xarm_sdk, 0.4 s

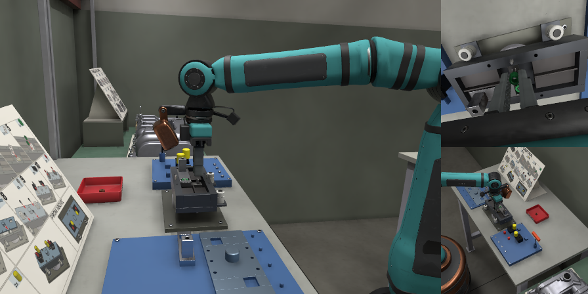R 561 -71 984, 0 0 -100, -26 96 0, 13. Camera 450 753 1241, 7 -97 -23, -100 -8 3
arm.set_servo_cartesian([561.0, -70.9, 984.0, -179.9, 0.2, -164.7])
arm.set_gripper_position(104)

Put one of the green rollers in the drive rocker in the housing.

arm.set_servo_cartesian([561.0, -71.7, 973.5, -179.9, 0.2, -164.7])
arm.set_gripper_position(0)
